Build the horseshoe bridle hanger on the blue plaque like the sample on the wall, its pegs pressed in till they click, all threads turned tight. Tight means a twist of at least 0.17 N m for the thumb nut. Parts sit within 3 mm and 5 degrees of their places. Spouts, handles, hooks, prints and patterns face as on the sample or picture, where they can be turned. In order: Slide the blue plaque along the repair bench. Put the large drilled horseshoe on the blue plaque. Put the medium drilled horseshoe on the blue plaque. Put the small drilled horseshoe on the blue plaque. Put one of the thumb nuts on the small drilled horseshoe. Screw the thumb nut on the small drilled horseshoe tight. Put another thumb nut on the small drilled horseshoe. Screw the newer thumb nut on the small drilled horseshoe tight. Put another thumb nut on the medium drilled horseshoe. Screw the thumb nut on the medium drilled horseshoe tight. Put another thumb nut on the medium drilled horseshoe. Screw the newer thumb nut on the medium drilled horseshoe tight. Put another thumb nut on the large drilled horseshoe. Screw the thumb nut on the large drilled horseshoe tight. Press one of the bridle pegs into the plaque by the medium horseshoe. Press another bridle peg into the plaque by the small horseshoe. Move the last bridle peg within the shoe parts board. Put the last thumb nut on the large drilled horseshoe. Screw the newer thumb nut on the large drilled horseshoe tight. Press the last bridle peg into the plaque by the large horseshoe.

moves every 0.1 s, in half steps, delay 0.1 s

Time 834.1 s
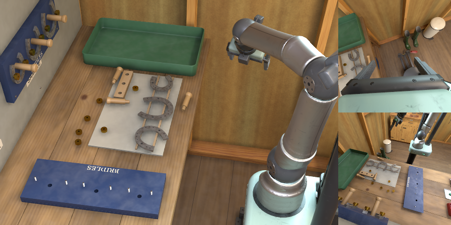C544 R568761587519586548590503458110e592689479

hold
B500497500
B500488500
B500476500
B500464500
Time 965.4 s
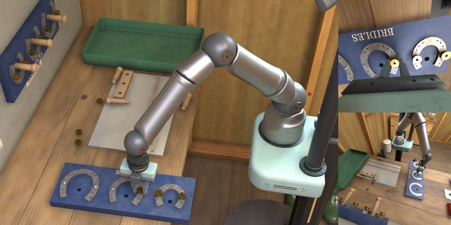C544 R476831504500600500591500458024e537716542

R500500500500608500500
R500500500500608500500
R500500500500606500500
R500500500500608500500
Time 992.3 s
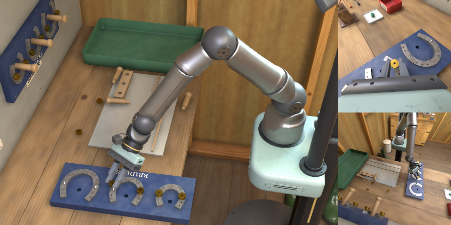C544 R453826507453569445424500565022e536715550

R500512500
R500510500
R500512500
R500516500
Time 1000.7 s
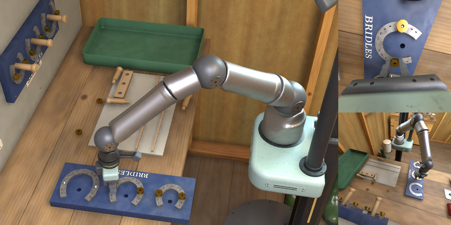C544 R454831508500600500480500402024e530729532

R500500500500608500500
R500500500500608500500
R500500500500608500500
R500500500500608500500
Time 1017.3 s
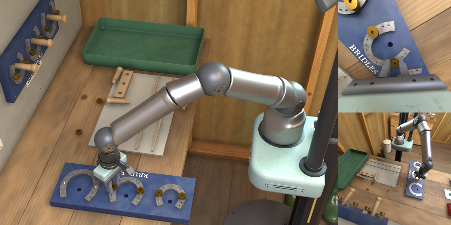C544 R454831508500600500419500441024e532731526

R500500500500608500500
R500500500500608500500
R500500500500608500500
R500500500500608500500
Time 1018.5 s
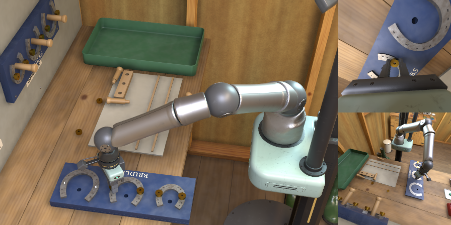C544 R454831508500600500454500589023e537737513

R500500500500530500500
R500500500500554500500
R500500500500546500500
R500500500500528500500
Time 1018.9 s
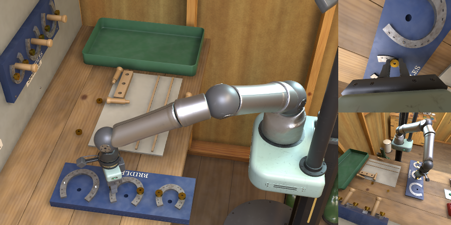C544 R453831508500600500476500597024e537738511

R502500499502514499500
hold
hold
R500500500500502500514
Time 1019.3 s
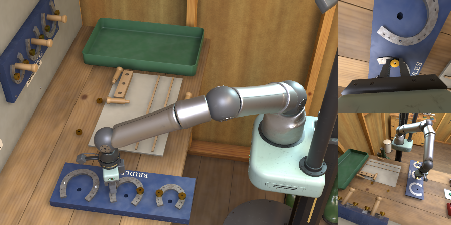C544 R454831508500600500484500599024e538739511

hold
hold
hold
hold
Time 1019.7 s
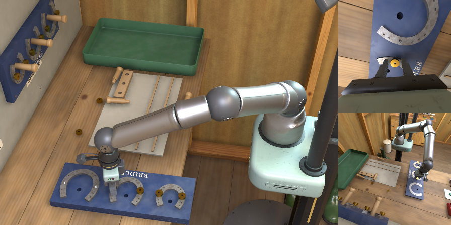C544 R454831508500600500485500599038e538739510

hold
R501490502
R498478507499500502500
R486470526496496507500
R471470549493492514503
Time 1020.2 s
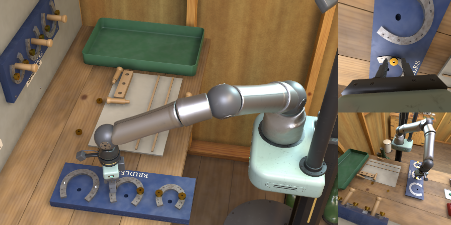C544 R452827511497600499484501599038e538735512

R461482572491490521500
R454492584488490524500
R450498592488488526500
R449498590489488528500
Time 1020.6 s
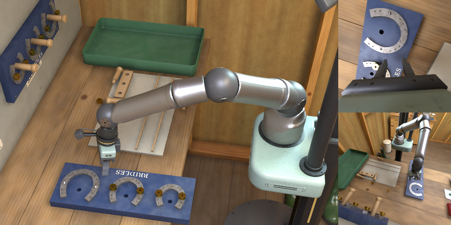C544 R442825529480597489475505597041e535728524

R451498589489488530500
R450496592491488529500
R450496592491488527500
R449496590491488529500e475498587
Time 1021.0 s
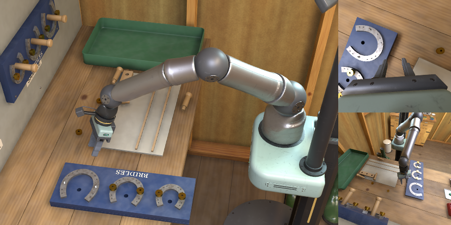C544 R431824549461590479465506593041e529725543

R450496592491490529500
R453496589493490529500
R451498589494490531500
R454502584493490529500
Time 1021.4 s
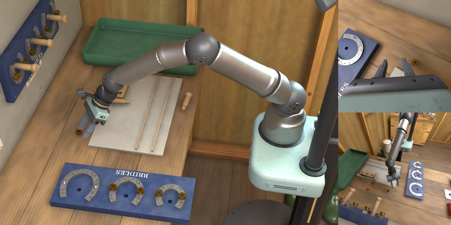C544 R418823571442576470456502590041e524727563

R464518567495492522500
R477534545496494516500
R487536522498498509500
R496528509
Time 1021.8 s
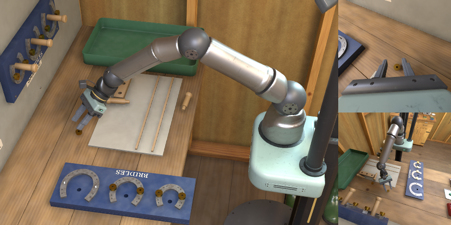C544 R413830580436569466453500588041e519734576

R499518498
R500510500
R500504500
hold
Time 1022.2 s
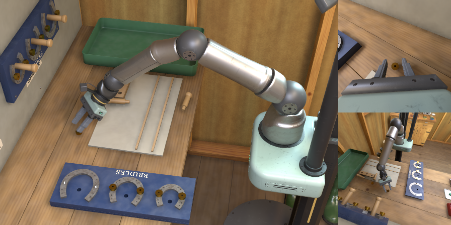C544 R413832580436569466453500588041e519736576

hold
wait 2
R500508500
R500516500
R500526500
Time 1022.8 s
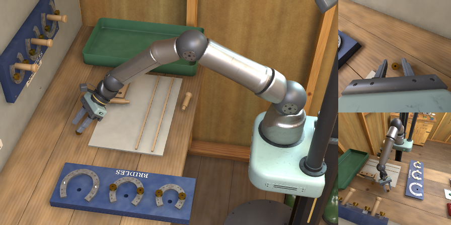C544 R413833580436569466453500588041e518737577

R500528500
R500524500
R502516499
hold
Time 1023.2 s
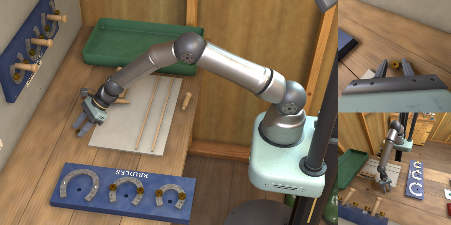C544 R413838580436569466453500588041e517740578

R500502500
hold
R500500500500500500460
hold
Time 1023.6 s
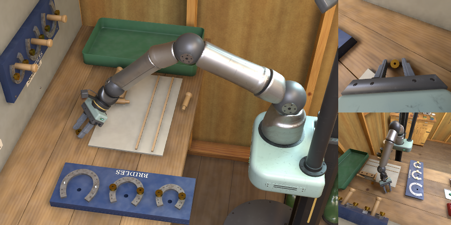C544 R413839580436569466453500588025e517740578

hold
hold
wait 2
R500488500
R501474498
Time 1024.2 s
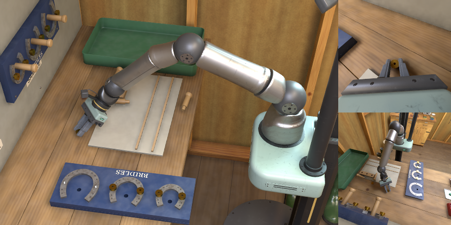C544 R413838580436569466453500588022e517739578

R506458484500498500500e513472480
R511450464500494500500
R520460435500490500500
R527480414500490500500
